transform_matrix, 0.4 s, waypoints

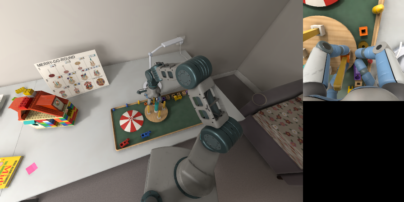R 513 235 809, -1 0 -100, 95 -30 0, 24, tips 0 -26 157, 18 0 152, 0 17 153, -30 0 157. Base. Head 8 55. Camera 11 173 1526, 57 8 -82, 14 -99 0
matrix: 0.304 0.953 -0.006 0.513 0.953 -0.304 -0.003 0.235 -0.005 -0.005 -1.000 0.809; gripper: 0.024; thumb: 0.000 -0.026 0.157; index: 0.018 0.000 0.152; middle: 0.000 0.017 0.153; ring: -0.030 0.000 0.157
base: 0.000 0.000 0.000
head: 0.140 0.960

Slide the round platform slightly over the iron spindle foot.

matrix: 0.304 0.953 -0.006 0.513 0.953 -0.304 -0.003 0.235 -0.004 -0.004 -1.000 0.822; gripper: 0.037; thumb: 0.000 -0.029 0.157; index: 0.028 0.000 0.157; middle: 0.000 0.028 0.157; ring: -0.029 0.000 0.157
